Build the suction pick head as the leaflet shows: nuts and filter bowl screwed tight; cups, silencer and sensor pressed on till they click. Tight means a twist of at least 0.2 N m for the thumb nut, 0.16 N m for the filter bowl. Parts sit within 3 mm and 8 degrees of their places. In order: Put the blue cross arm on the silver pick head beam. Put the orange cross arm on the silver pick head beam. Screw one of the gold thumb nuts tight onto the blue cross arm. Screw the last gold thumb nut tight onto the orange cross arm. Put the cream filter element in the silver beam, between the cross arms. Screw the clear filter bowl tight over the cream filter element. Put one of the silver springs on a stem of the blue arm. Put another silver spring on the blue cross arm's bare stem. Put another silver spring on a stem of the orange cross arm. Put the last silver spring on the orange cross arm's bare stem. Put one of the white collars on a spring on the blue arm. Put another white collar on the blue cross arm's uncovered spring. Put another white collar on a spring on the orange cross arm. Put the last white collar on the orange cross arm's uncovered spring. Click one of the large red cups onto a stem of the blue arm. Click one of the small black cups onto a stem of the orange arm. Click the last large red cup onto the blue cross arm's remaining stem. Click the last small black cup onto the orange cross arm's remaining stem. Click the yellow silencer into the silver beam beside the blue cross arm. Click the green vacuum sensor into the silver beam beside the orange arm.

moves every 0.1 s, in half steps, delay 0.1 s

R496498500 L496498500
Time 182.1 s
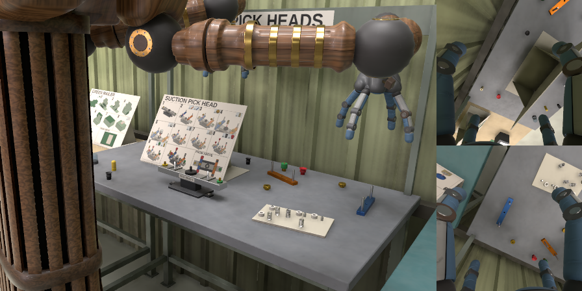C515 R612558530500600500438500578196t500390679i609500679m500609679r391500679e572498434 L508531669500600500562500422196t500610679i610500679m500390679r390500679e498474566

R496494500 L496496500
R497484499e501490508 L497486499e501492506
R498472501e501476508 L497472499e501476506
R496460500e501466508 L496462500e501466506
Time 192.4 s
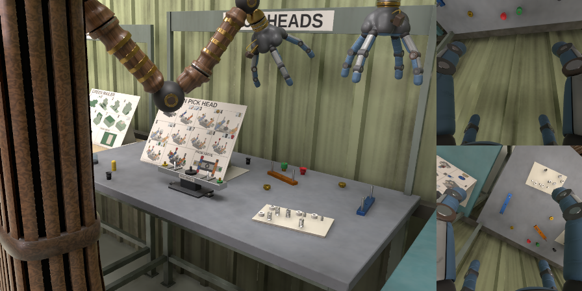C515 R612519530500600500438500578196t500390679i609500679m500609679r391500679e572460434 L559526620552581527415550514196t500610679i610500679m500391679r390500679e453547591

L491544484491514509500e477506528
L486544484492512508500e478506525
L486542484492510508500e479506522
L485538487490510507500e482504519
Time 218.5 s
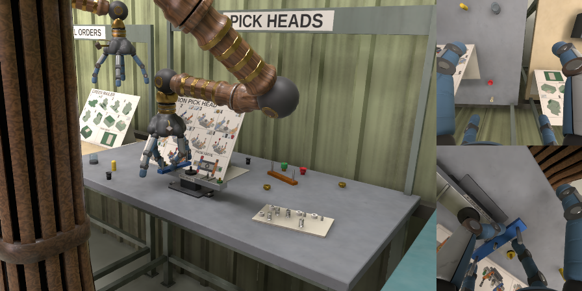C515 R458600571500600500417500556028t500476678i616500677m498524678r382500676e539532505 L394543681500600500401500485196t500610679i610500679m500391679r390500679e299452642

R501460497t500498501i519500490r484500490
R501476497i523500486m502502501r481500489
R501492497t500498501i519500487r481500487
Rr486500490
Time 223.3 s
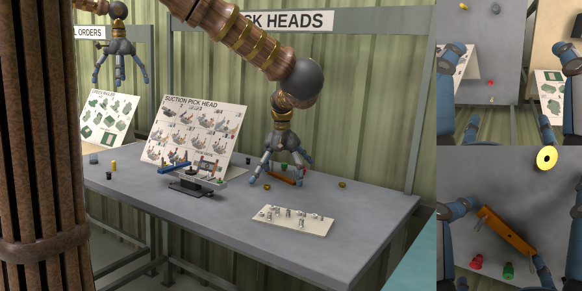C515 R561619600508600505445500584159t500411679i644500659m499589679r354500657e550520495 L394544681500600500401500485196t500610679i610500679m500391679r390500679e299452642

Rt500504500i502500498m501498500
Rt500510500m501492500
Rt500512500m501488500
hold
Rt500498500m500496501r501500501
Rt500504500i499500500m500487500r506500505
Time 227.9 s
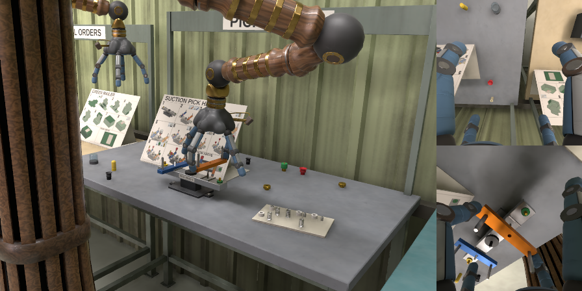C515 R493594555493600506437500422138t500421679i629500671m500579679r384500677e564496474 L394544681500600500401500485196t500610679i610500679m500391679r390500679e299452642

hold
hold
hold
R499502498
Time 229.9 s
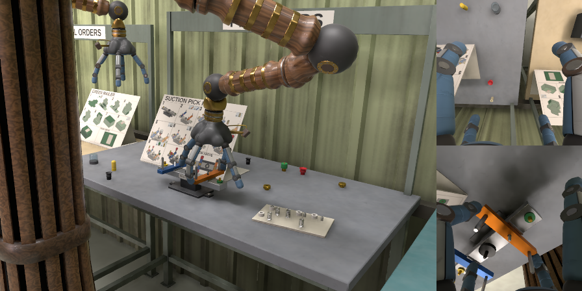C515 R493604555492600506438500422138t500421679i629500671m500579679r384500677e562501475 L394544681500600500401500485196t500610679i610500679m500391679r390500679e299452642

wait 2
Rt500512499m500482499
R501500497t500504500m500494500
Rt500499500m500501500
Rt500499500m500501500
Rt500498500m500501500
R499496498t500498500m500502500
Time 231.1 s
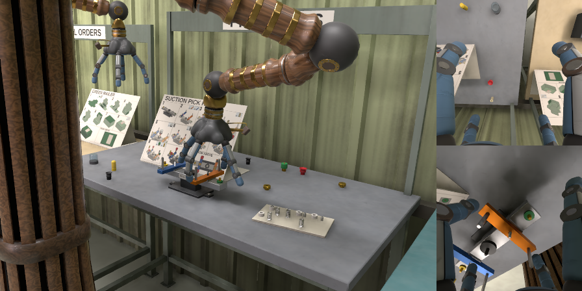C515 R493598555492600506438500422155t500413679i631500670m500587679r374500672e563497474 L394544681500600500401500485196t500610679i610500679m500391679r390500679e299452642

R514442502500510500500i510500492r486500490
R527456507500520500500i506500495r490500492
R537474510500528500500i505500496
R542490512500532500500i505500496r497500497
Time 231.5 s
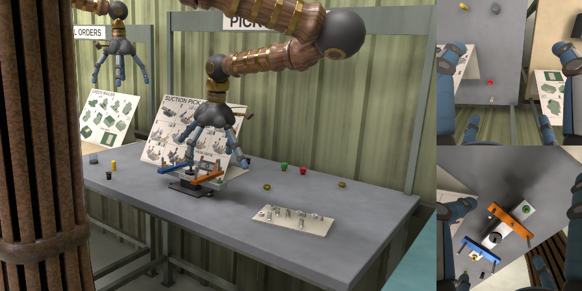C515 R497587556493600507430500429157t500412679i639500664m500588679r357500660e565492471 L394544681500600500401500485196t500610679i610500679m500391679r390500679e299452642

R544498511500532500500i508500493
R544500511500532500500i505500496r499500499
R542502512500532500500
R540504511500532500500
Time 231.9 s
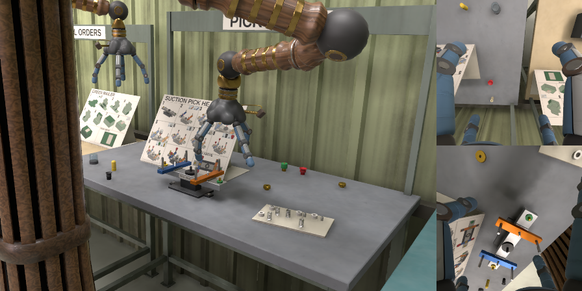C515 R507586559495600508414500449158t500412679i645500658m500588679r354500658e564494467 L394543681500600500401500485196t500610679i610500679m500391679r390500679e299452642

R537506510502528499500i502500498
R530510509502522499500
R522516505500516500500
R514520502500510500500
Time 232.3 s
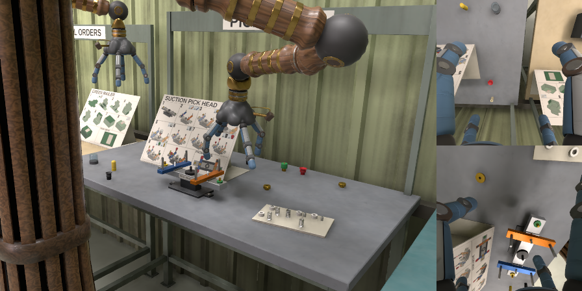C515 R514588562496600509406499467158t500412679i644500659m500588679r354500657e563498464 L394543681500600500401500485196t500610679i610500679m500391679r390500679e299452642

R507514501501506497500
hold
hold
hold
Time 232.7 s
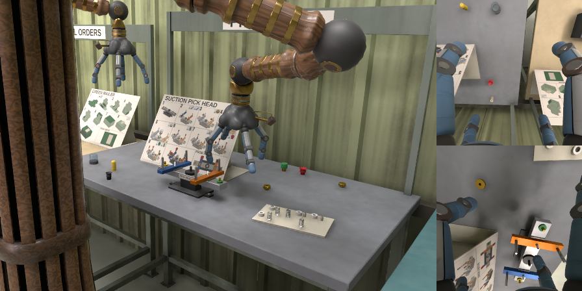C515 R516591563497600509404500471158t500412679i644500659m500588679r354500657e562499464 L394543681500600500401500485196t500610679i610500679m500391679r390500679e299452642

Rt500498500i501500499m500501500r502500502
Rt500493501i493500506m500507501r510500508
Rt500486501i479500514m500514501r523500516
Rt500486500i476500515m500518500r531500518
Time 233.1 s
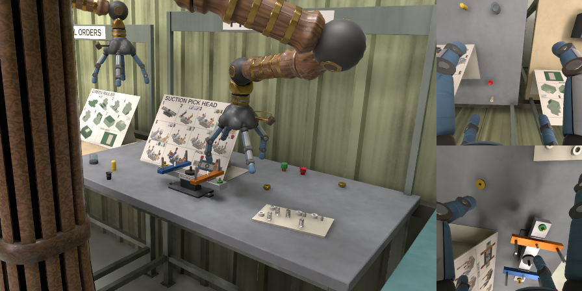C515 R516591563498600509404500471172t500404680i637500665m500595680r363500665e562499464 L394543681500600500401500485196t500610679i610500679m500391679r390500679e299452642

Rt500487499i473500513m500514499r527500514
Rt500492499i483500507
Rt500494499
Rt500498500
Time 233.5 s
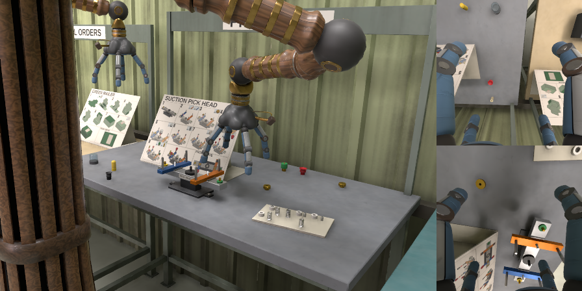C515 R516591563498600509404500471196t500391679i611500678m500609679r389500678e562499464 L394543681500600500401500485196t500610679i610500679m500391679r390500679e299452642

hold
R501496497t500508500i493500500m500494500r507500500
R503488497t500512500i488500500m500489500r512500500
R508482499501502502500t500511500i487500500m500488500r512500500
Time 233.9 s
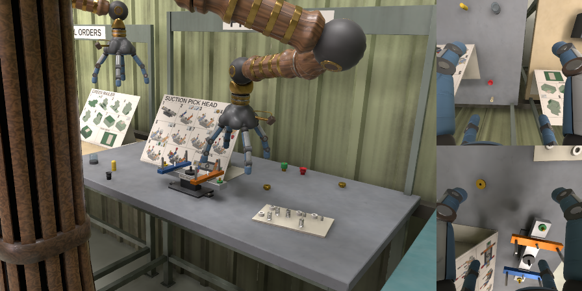C515 R516590563498600509404500471187t500397679i604500679m500603679r396500679e562498464 L394543681500600500401500485196t500610679i610500679m500391679r390500679e299452642

R514482502501506502500t500508500i488500500m500489500r512500500
R522486505500510500500t500505500i488500500m500489500r512500500
R530488509500510500500t500505500i488500500m500489500r512500500
R535492511498512501500t500506500i488500500m500489500r512500500
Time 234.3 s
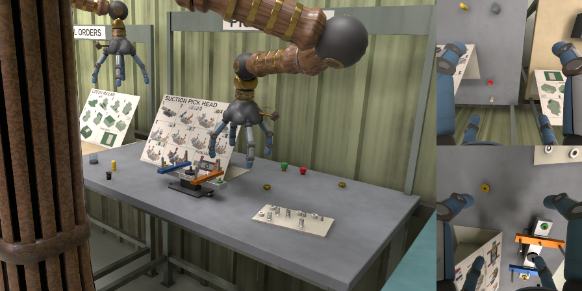C515 R521587564498600509403500477164t500406679i589500679m500589679r411500679e563496463 L394543681500600500401500485196t500610679i610500679m500391679r390500679e299452642

R541494513497514499500t500507500i488500500m500489500r512500500
R543498514497516499500t500508499i488500500m500488500r512500500
R548500514497518499500t500508500i488500500m500488500r512500500
R550504513495518498500t500509500i488500500m500488500r512500500
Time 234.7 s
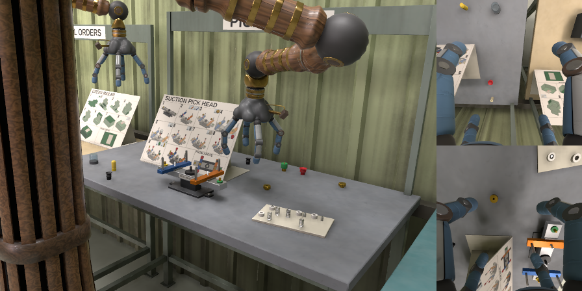C515 R531586568499600507401500489141t500415679i575500679m500576679r425500679e563496465 L394544681500600500401500485196t500610679i610500679m500391679r390500679e299452642

R547514512495516498500t500509500i488500500m500488500r512500500
R541524513497514499500t500510500i488500500m500488500r512500500
R534534511497512499500t500510500i488500500m500488500r512500500
R527542507497510499500t500510500i488500500m500488500r512500500
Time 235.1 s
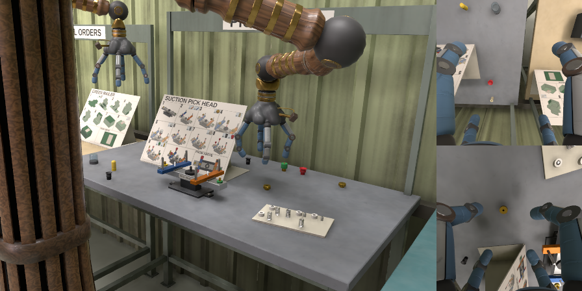C515 R540592571499600503400499500116t500427679i561500679m500562679r439500679e563498469 L394543681500600500401500485196t500610679i610500679m500391679r390500679e299452642

R519546504497506499500t500511500i488500500m500488500r512500500
R512546501497504499500t500512500i488500500m500488500r512500500
R507544501497504499500t500512500i488500500m500487500r512500500
R504542500497502499500t500512500i488500500m500487500r512500500
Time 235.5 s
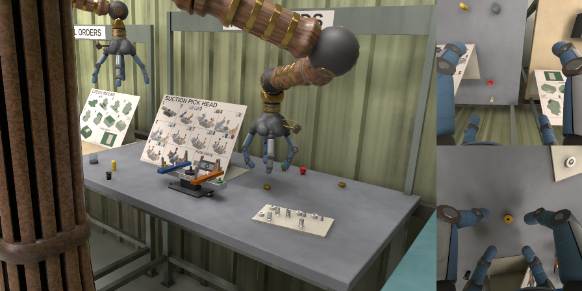C515 R543602572499600501400499504088t500441679i547500679m500548679r453500679e561503472 L394543681500600500401500485196t500610679i610500679m500391679r390500679e299452642

R504536498t500513500i488500500m500487500r512500500
R501530497t500513500i488500500m500487500r512500500
R499526498t500513500i488500500m500487500r512500500
R499522498t500513500i495500500m500494500r505500500
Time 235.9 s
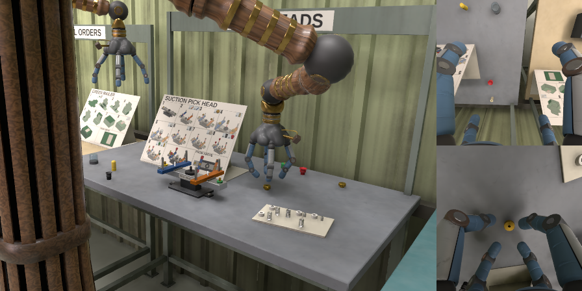C515 R544610572500600500400500504057t500457679i533500679m500533680r467500679e559507474 L394543681500600500401500485196t500610679i610500679m500391679r390500679e299452642

R501518497t500513500i495500500m500495500r506500500
R501512497t500504499i498500499m500497499r502500499
Rt500503498i490500497m500491497r510500497
Rt500503500i498500500m500499500r501500500
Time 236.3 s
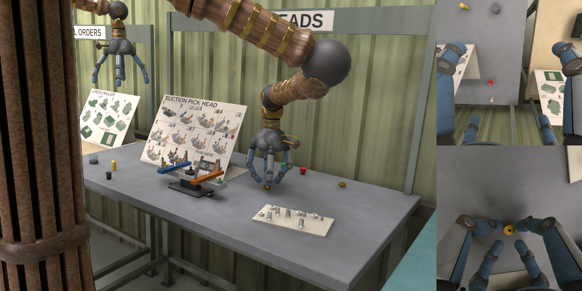C515 R544613572500600500400500504041t500467678i528500678m500527679r472500678e559509474 L394543681500600500401500485196t500610679i610500679m500391679r390500679e299452642

Rt500503500i497500499m500496499r503500499
Rt500508497i492500496m500490495r508500496
R499504498t500501500i502500501m500502500r498500501
R498514496t500501500i499500500m500500499r501500500
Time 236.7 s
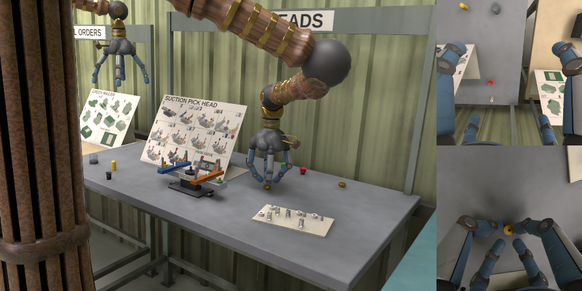C515 R544613572500600500400500504027t500473677i521500676m500520675r479500676e559509474 L394543681500600500401500485196t500610679i610500679m500391679r390500679e299452642

R498520496t500503499i496500498m500497498r504500498
R499518498t500508496i488500494m500489495r512500494
R501516497t500500501i505500502m500505502r495500502
R500512496t500497502i505500503m500505503r495500503
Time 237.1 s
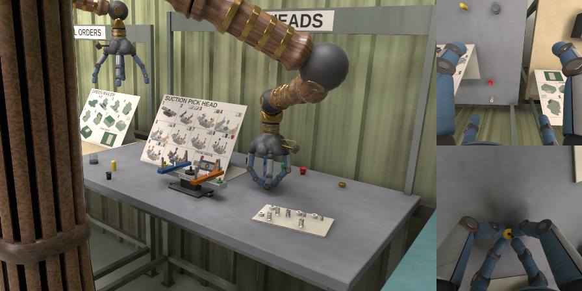C515 R544617572500600500400500504020t500477675i516500673m500516674r483500673e558511474 L394543681500600500401500485196t500610679i610500679m500391679r390500679e299452642

R500508496t500495504i513500506m500512506r488500506
R501506497i509500504m500506503
Rr496500501
Ri502500501
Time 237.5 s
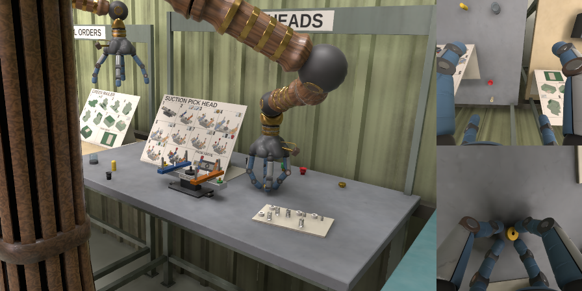C515 R544618572500600500400500504036t500472679i529500679m500527679r472500679e557512475 L394544681500600500401500485196t500610679i610500679m500391679r390500679e299452642

R499498498500502500500i499500500
Ri498500499
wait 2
Rt500506500i495500500m500494500r505500500
hold
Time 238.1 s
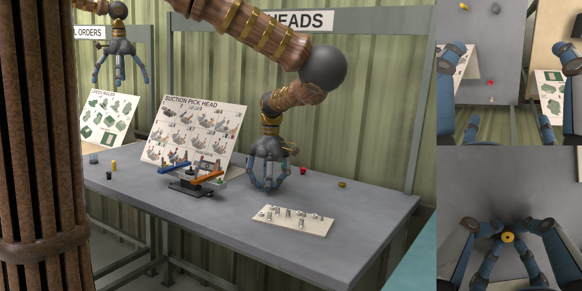C515 R544618572500600500400500505036t500472679i528500679m500528679r472500679e557512475 L394543681500600500401500485196t500610679i610500679m500391679r390500679e299452642

Rt500506499i495500500
Rt500506500i494500500m500494500r505500500
Rt500506500i494500500m500494500r505500500
Rt500501500i494500500m500494500r502500500
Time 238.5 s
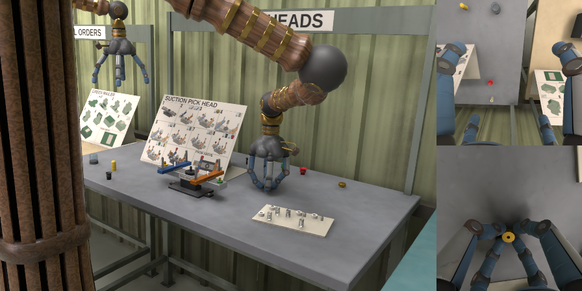C515 R544618572500600500400500505023t500479680i522500679m500521680r477500679e557512475 L394543681500600500401500485196t500610679i610500679m500391679r390500679e299452642

Ri494500500m500499499r500500499
Rt500506498i496500498m500494497r505499498
Rt500510496i493500495m500490494r510500495
Rt500510496i492500494m500488494r512500495
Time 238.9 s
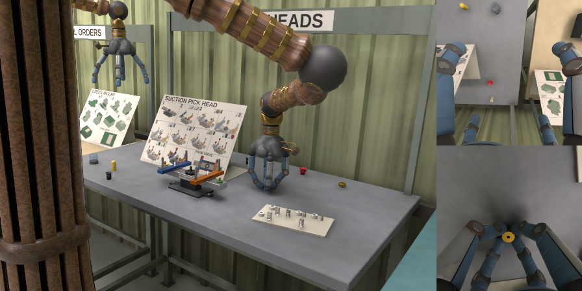C515 R544618572500600500400500505021t500480680i518500679m500521680r478500679e557512475 L394543681500600500401500485196t500610679i610500679m500391679r390500679e299452642

R499490498
R498472496e508482503
R498452496
R495436498
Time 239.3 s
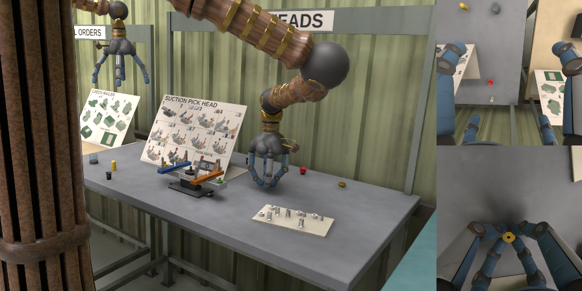C515 R544612572500600500400500505020t500481680i518500679m500520680r478501679e559508474 L394543681500600500401500485196t500610679i610500679m500391679r390500679e299452642

R480426500500498500500
R463420501500496500500t500509495i491500495m500487493r511499494
R442428502t500510495i489500495m500486493r512499494
R425440503498496501500t500511494i488500494m500484492r514499493
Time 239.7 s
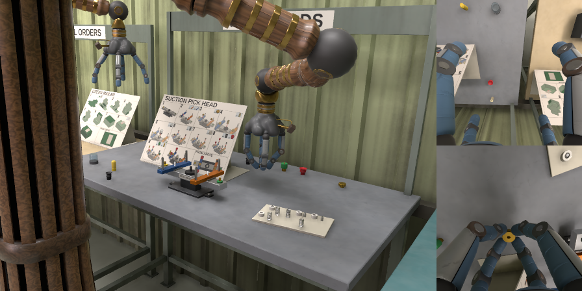C515 R536596573500600501400500504020t500481680i518500679m500520680r479501679e561502473 L394543681500600500401500485196t500610679i610500679m500391679r390500679e299452642

R412456504498494501500e504490538
R406470505500494500500
R403482504501494502500
R401490505499494503500
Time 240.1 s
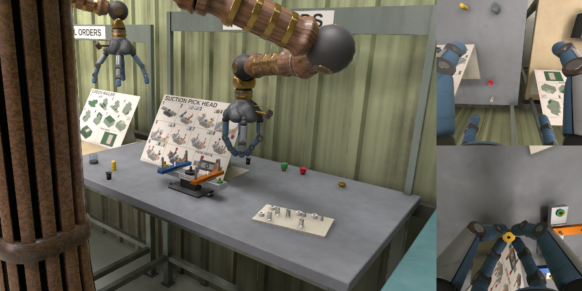C515 R515589574500600501400501499020t500481680i518500679m500520680r479501679e561502481 L394544681500600500401500485196t500610679i610500679m500391679r390500679e299452642

R401496505498494501500
R401498505500494500500
R400500503501494502500
R400502503501494502500
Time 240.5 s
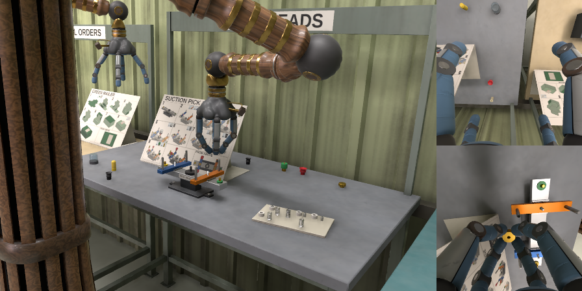C515 R493588576500600500400500495020t500481680i518500679m500520680r479501679e557508494 L394544681500600500401500485196t500610679i610500679m500391679r390500679e299452642

R402502502498494501500
R403504504499494503500m499485493
R412508504501496502500
R424514501500496500500
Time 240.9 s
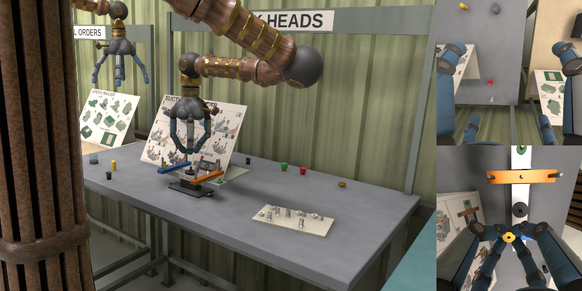C515 R472590577500600500400500491020t500481680i518501679m500520680r479501679e550515508 L394544681500600500401500485196t500610679i610500679m500391679r390500679e299452642

R444520501500496500500
R469526499e483512521
R488522497
hold
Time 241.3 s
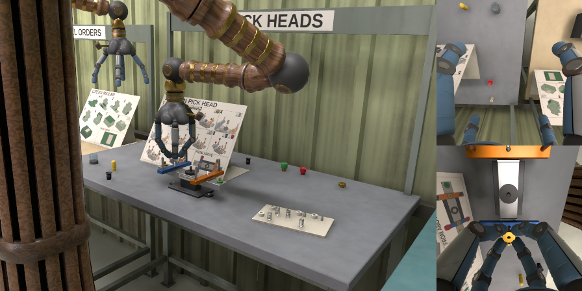C515 R463595577500600499401500489020t500481680i518501679m500520680r479501679e545518514 L394543681500600500401500485196t500610679i610500679m500391679r390500679e299451642

Rt500510495m499484492
hold
hold
R499500498
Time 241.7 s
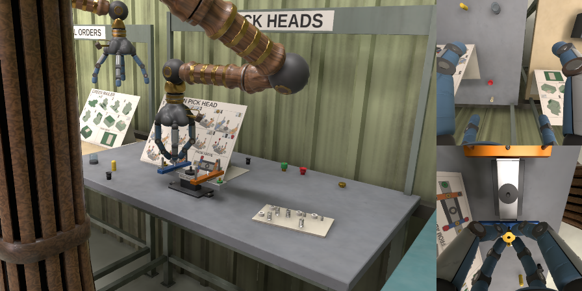C515 R463595577500600499401500489020t500481680i518501679m500520680r479501679e545518514 L394544681500600500401500485196t500610679i610500679m500391679r390500679e299452642

R501504497
R501508497502500499500
R501508497
R501508497
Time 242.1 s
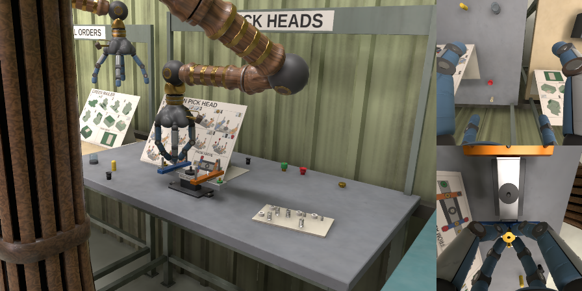C515 R463596578500600500401500489020t500481680i518501679m500520680r479501679e545519513 L394544681500600500401500485196t500610679i610500679m500391679r390500679e299452642

R501508497
R501508497
R501508497
R501508497
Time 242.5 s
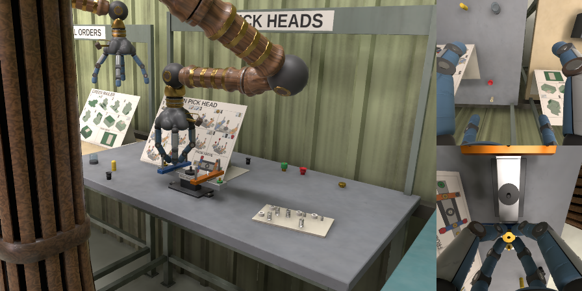C515 R464599578500600500401500489020t500481680i518501679m500520680r479501679e545519513 L394544681500600500401500485196t500610679i610500679m500391679r390500679e299452642

R501508497
R501506497
hold
hold
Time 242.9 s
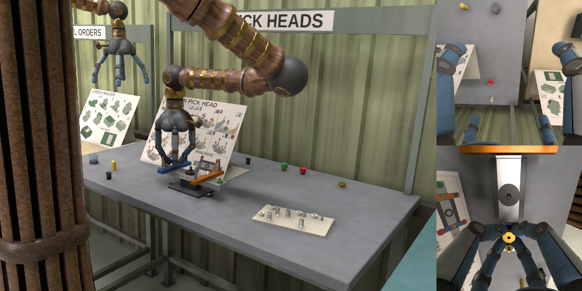C515 R464599578500600500401500489020t500481680i518501679m500520680r479501679e545520513 L394543681500600500401500485196t500610679i610500679m500391679r390500679e299451642

Rt500508497i491499496m499488494r510500496
R499502498t500503499i497500499m500496498r503500499
Rt500499500i501500500m500501500r499500500
R500502500i501500500r499500500
R498502514t500498500i502500500m500502500r498500500
R491500528t500498500i502500500m500502500r497500500
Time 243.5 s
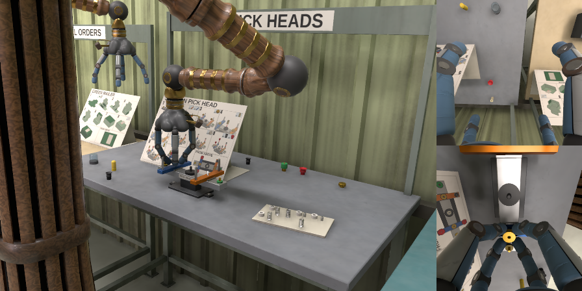C515 R463600579500600500401500489024t500479680i523500680m500522680r477501679e544520514 L394543681500600500401500485196t500610679i610500679m500391679r390500679e299452642

R471498513t500494499i502500498m500506499r494500499
R455500487t500490499i502501496m500510499r490500500
R477500458t500492498i502502495
R509500437t500499496i505500498r496499500
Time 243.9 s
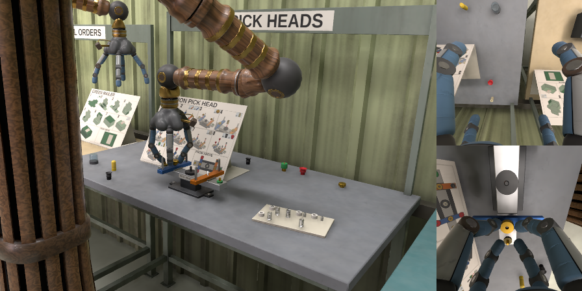C515 R459599578501600500401501489049t500461682i529501678m500530679r469501679e542521516 L394544681500600500401500485196t500610679i610500679m500391679r390500679e299452642

R542500453t500506495i503500500m500502500
R563498489t500504498
R555500530498500501500t500502500i500500501r504496498
R528502558t500501501r510494497
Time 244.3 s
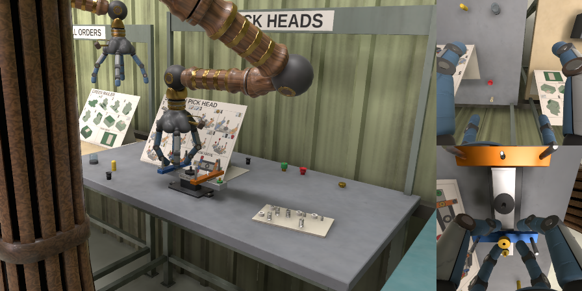C515 R468599575500600501401500488046t500468678i532500678m501533679r465502680e548518508 L393543680500600500401500485196t500610679i610500679m500391679r390500679e299451642

R482500558r504498499
R453500543m491493498r501499500
R439500501m495493497
R444498463i494504498m499498499
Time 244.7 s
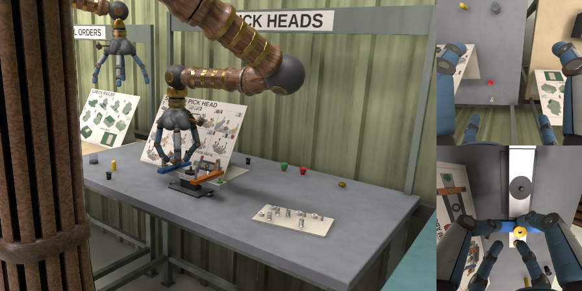C515 R461600583500600499401500488044t500468678i541493681m499532679r469500679e542520518 L394544681500600500401500485196t500610679i610500679m500391679r390500679e299452642

R475498439i489505497
R516498432i495502499
R542500453t500508498i499501500
R562500492t500505498
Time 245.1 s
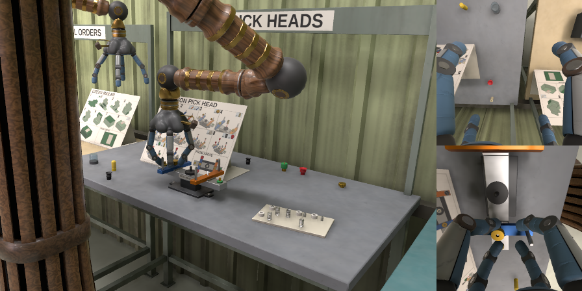C515 R462599572500600501401500488045t500467679i531500678m499531679r465506680e546520510 L394543681500600500401500485196t500610679i610500679m500391679r390500679e299451642

R556502532t500501500r503496499
R530502559r509490497
R484498557m499499500r504496499
R453498543m495492498r501498500e468508565
